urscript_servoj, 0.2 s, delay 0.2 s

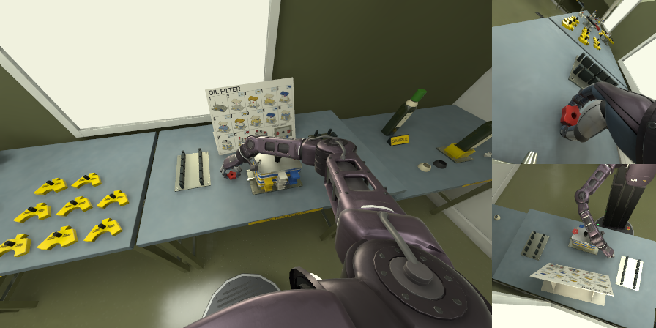R joints 67 39 -91 73 107 -42 -51, 541 -116 19, 0 0 -100, 34 94 0, 34, tips 13 16 104, 20 62 105, 5 62 105, -8 34 55, -18 33 50. Torso joints 734. Base. Head -20 50. Camera 124 -29 601, 60 -22 -77, -34 -94 0
servoj([1.1678, 0.6761, -1.5934, 1.2732, 1.8596, -0.7278, -0.8830])
rq_move(148)
set_thumb([0.013, 0.016, 0.104])
set_index([0.020, 0.062, 0.105])
set_middle([0.005, 0.062, 0.105])
set_ring([-0.008, 0.034, 0.055])
set_little([-0.018, 0.033, 0.050])
set_torso([0.734])
set_base([0.000, 0.000, 0.0000])
set_head([-0.3508, 0.8730])

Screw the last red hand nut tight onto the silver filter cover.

servoj([1.1848, 0.6859, -1.5939, 1.2951, 1.8526, -0.7373, -0.8605])
rq_move(202)
set_thumb([0.017, 0.058, 0.085])
set_index([0.018, 0.039, 0.098])
set_middle([0.004, 0.039, 0.096])
set_ring([-0.008, 0.034, 0.051])
set_little([-0.017, 0.033, 0.047])
set_base([0.000, 0.000, -0.0002])
